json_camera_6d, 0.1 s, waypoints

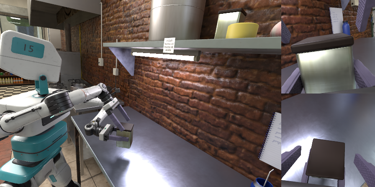R -96 186 894, 56 82 12, -15 24 -96, 128. L -77 263 912, 99 10 -12, -15 25 -96, 84. Camera 1522, 7 -96 -26
{"right": {"position": [-0.096, 0.186, 0.894], "rotation": [0.814, -0.518, -0.262, -0.155, 0.242, -0.958], "gripper": 0.128}, "left": {"position": [-0.077, 0.263, 0.912], "rotation": [0.069, -0.963, -0.262, -0.147, 0.250, -0.957], "gripper": 0.084}}

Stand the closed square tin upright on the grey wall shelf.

{"right": {"position": [-0.106, 0.170, 0.886], "rotation": [0.815, -0.517, -0.264, -0.154, 0.245, -0.957], "gripper": 0.128}, "left": {"position": [-0.077, 0.262, 0.913], "rotation": [0.069, -0.963, -0.262, -0.148, 0.250, -0.957], "gripper": 0.073}}
